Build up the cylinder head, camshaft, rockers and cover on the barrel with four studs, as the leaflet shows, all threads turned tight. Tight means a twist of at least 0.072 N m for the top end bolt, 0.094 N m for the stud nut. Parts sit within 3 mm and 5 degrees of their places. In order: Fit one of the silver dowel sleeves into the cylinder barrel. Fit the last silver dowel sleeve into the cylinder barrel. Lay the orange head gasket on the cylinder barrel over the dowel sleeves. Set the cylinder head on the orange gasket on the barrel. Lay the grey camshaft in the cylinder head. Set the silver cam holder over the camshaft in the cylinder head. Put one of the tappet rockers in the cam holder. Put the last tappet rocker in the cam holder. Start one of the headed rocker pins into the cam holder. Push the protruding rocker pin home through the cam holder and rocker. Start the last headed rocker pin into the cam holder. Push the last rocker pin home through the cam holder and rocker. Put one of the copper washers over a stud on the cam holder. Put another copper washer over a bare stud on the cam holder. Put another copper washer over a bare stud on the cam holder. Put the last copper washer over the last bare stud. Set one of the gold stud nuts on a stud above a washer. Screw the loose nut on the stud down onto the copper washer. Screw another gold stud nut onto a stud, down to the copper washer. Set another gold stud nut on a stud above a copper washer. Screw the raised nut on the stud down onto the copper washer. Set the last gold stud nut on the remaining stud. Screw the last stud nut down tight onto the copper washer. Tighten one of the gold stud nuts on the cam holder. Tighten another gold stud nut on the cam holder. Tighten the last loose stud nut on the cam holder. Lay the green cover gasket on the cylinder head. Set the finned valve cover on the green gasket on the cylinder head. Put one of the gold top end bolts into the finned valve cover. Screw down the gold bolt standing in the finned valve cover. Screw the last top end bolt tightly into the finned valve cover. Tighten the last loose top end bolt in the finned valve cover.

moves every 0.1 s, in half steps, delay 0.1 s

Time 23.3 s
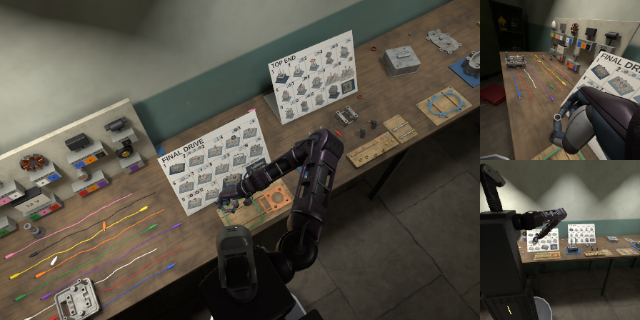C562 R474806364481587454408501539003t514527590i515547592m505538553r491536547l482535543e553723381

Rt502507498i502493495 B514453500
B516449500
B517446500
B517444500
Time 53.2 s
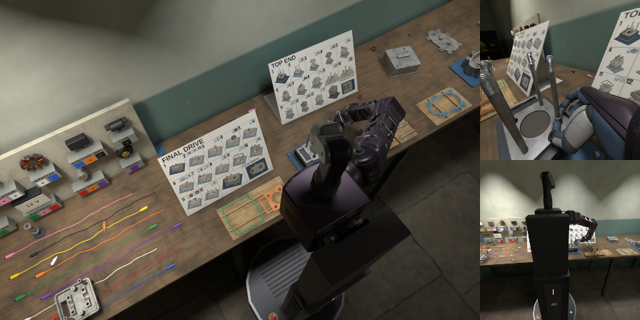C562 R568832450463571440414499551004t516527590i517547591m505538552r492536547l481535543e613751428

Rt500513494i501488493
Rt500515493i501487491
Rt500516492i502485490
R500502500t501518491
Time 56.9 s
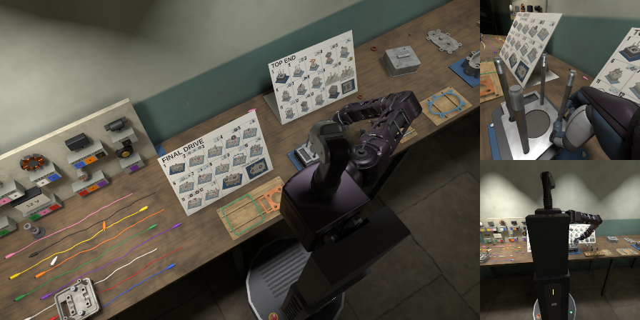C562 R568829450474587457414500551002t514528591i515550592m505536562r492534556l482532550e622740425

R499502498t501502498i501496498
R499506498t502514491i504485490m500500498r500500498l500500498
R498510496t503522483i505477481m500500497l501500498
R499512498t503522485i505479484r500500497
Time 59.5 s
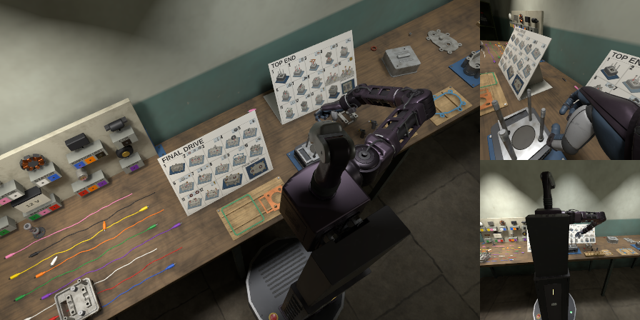C562 R571806457474587457414499551011t515523591i515555591m506536559r492533553l482533548e631731419

hold
R497498499
Rr500501501l500500501
Ri500501500
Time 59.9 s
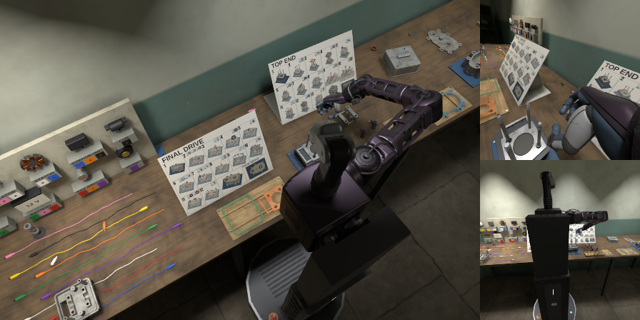C562 R572798458474587457414500551011t515523591i514555591m506536562r492533555l482533549e633729416

hold
hold
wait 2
B500497500
B499493500
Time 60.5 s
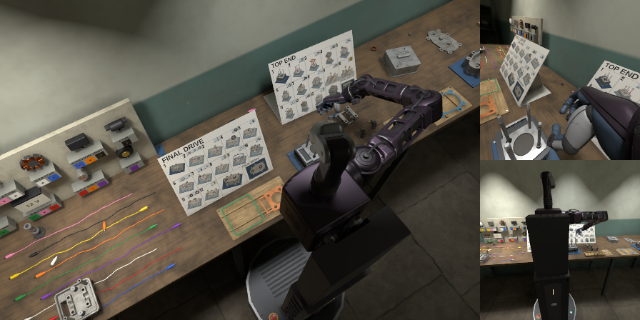C562 R572798458474586457414499551011t515523591i514556591m506536562r492534555l482533550e633729416

B498489500
B498486500
B498483500
B498479500
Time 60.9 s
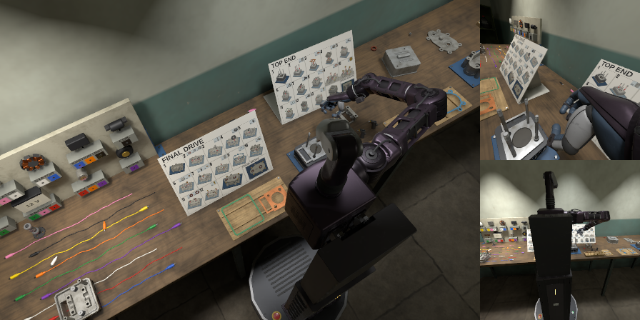C562 R577798460474586457414499551011t515523591i514556591m506536562r492534555l482533550e637729418

B497476500
B496473500
B496469500
B496466500
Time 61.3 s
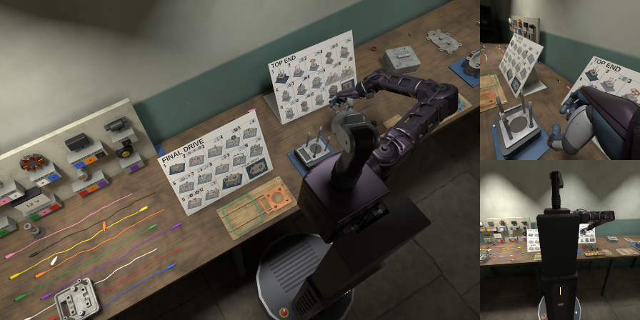C562 R587798464474586457414500551011t515523591i514556591m506536562r492534555l482533550e647729422

B495464499
B495461499
B495457500
B494455500
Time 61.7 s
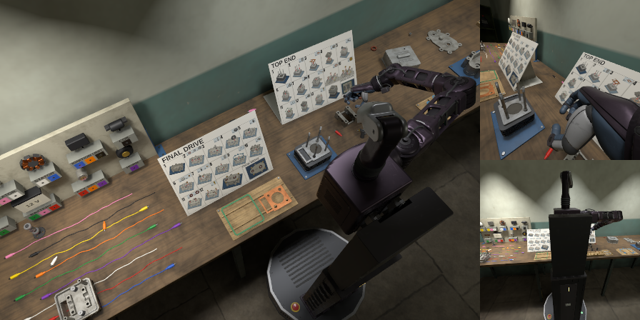C562 R603798471474586457414500551011t515523591i514556591m506536562r492534555l482533550e662729428

B494453500
B494451500
B494449500
B493447500
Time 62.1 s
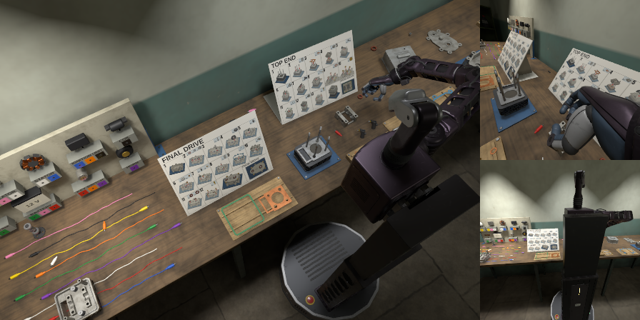C562 R622798479474586457414500551011t515523591i514556591m506536562r492534555l482533550e681729437

B493445500
B493443499
B493443499
B492442500
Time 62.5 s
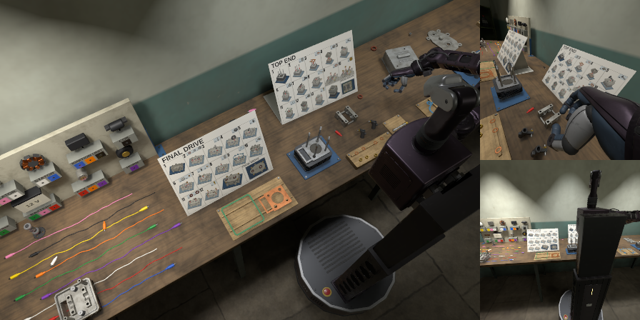C562 R645798489474586457414499551011t515523591i514556591m506536562r492534555l482533550e703729446

B492440500
B492440500
B492440500
B492439500
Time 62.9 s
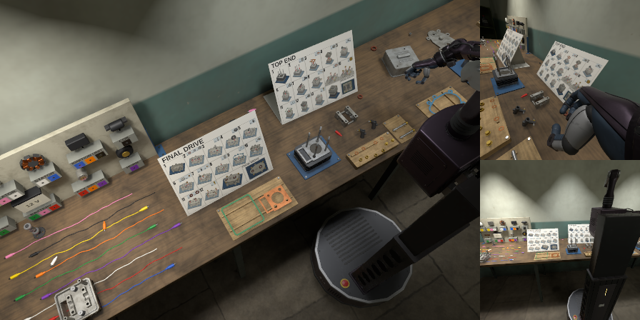C562 R670798499474586457414499551011t515523591i514556591m506536562r492534555l482533550e728729456

B493440499
B493439499
B492440500
B492442500
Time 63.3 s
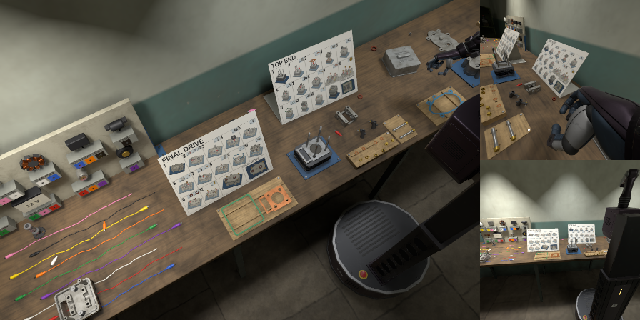C562 R695798510474586457414499551011t515523591i514556591m506536562r492534555l482533550e753729467

B493442500
B493443500
B493444500
B493446499
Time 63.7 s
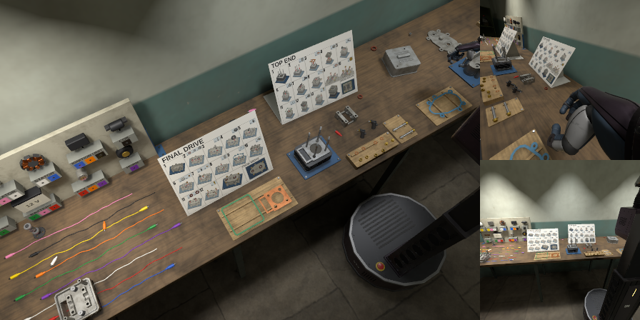C562 R719798520474586457414499551011t515523591i514556591m506536562r492534555l482533550e777729477

B493447499
B493449500
B494451500
B495454500
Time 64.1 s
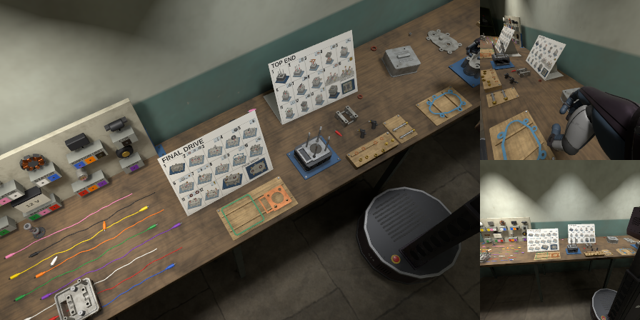C562 R741798529474586457414499552011t515523591i514556591m506536562r492534555l482533550e799729486

B495456500
B494459500
B495462500
B495464500
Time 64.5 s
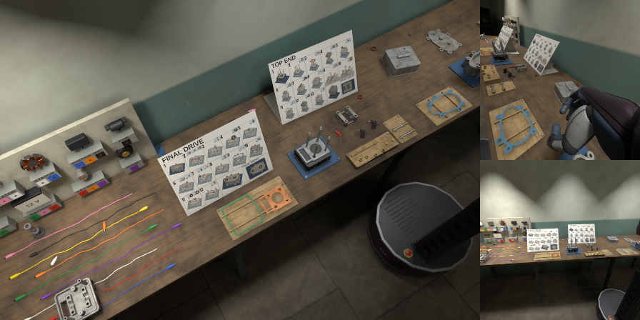C562 R758798537474586457414499552011t515523591i514556591m506536562r492534555l482533550e817729494

B496467500
B496470500
B497474500
B497477500
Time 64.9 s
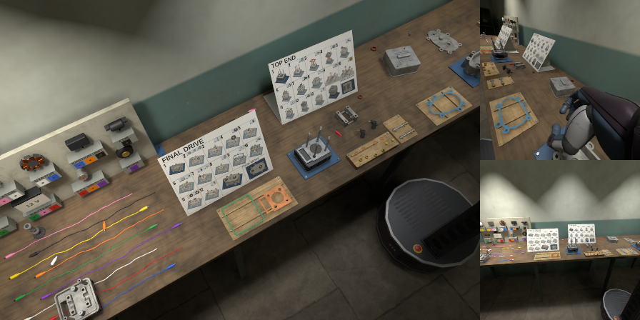C562 R771798542474586457414499552011t515523591i514556591m506536562r492534555l482533550e831729500

B498481500
B498484500
B498488499
B499491499
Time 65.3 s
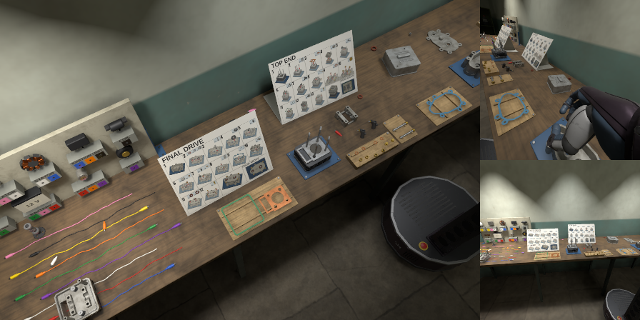C562 R779798546474586457414499552011t515523591i514556591m506536562r492534555l482533550e839729503

B499494500
B500497501
B506496500
B514491499
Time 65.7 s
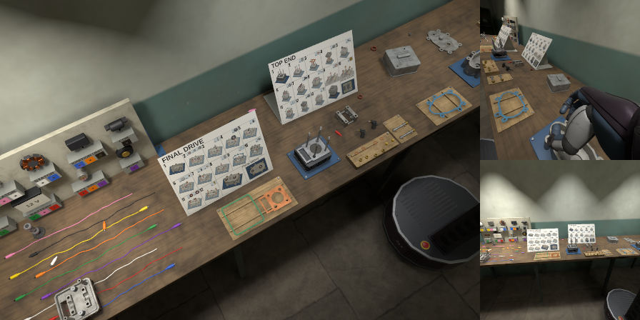C562 R781798546474586457414499552011t515523591i514556591m506536562r492534555l482533550e842729504

B523484499
B532478499
B539472499
B545468499
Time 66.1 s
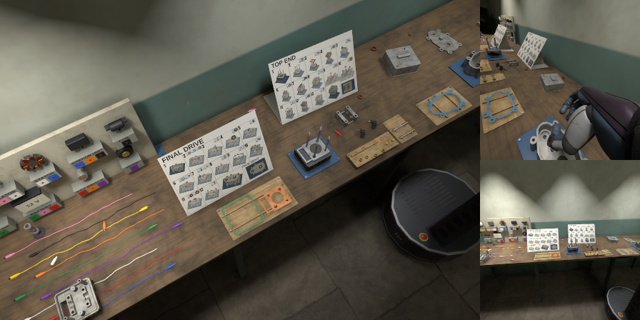C562 R782798560473586457415499552011t515523591i514556591m506536562r492534555l482533550e842729516

B550465499
B552463499
B552462499
B552463498
